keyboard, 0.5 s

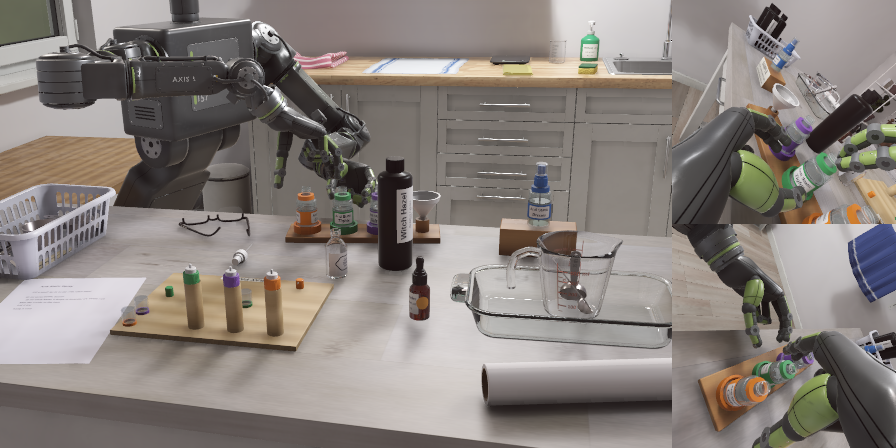R -64 393 1419, 10 98 -18, 88 0 48, 96, tips 15 -12 123, 24 105 124, 7 106 126, -10 41 66, -22 39 59. L 14 448 1483, -17 25 -95, -98 0 18, 50, tips 15 -15 125, 23 -79 126, 6 -79 125, -10 -41 66, -21 -39 60. Base. Camera 512, -1 32 95, 100 3 0

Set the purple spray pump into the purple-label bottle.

R> a8 r5 s37 i1 e8 x23 thumb 0 16 1 index 0 -18 1 middle 0 -16 0 L> d28 r10 s2
